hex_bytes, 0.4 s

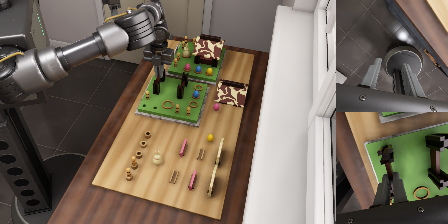R -33 899 1062, 0 100 -1, 96 0 -27, 7. L -229 796 1318, 0 100 0, 29 0 -96, 40. Camera 1006, 0 73 69, 100 0 0

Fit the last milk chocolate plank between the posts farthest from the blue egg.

8057FD9A9800800800EDE800800800800800800A2E
